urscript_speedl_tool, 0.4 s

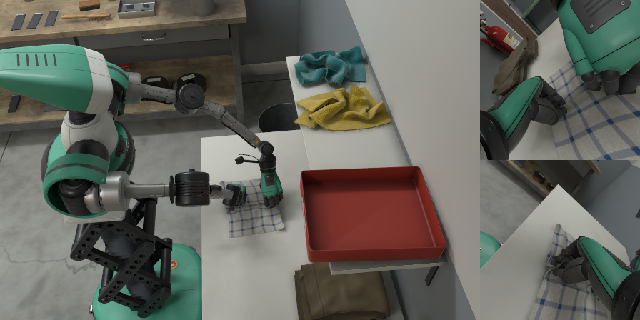R -111 1444 1071, 1 100 0, 0 0 100, 0, tips 15 36 125, 26 48 125, 2 49 126, -13 47 122, -28 49 110. L 22 1445 1075, 0 100 -1, -13 1 99, 0, tips 15 -37 123, 19 -52 126, 3 -52 125, -13 -47 121, -28 -49 110. Base. Camera 2241, -4 74 67, 100 6 0

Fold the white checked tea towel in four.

speedl(in_tool([0.000, 0.001, -0.008, 0.00, 0.00, 0.00]), a=5) # right
rq_move(255) # right
set_thumb([0.000, 0.000, 0.000]) # right
set_index([0.000, 0.000, 0.000]) # right
set_middle([0.000, 0.000, 0.000]) # right
set_ring([0.000, 0.000, 0.000]) # right
set_little([0.000, 0.000, 0.000]) # right
speedl(in_tool([-0.001, -0.001, -0.009, 0.00, 0.00, 0.00]), a=5) # left
rq_move(255) # left
set_thumb([0.000, 0.000, 0.000]) # left
set_index([0.000, 0.000, 0.000]) # left
set_middle([0.000, 0.000, 0.000]) # left
set_ring([0.000, 0.000, 0.000]) # left
set_little([0.000, 0.000, 0.000]) # left
set_base([0.000, 0.000, 0.000])
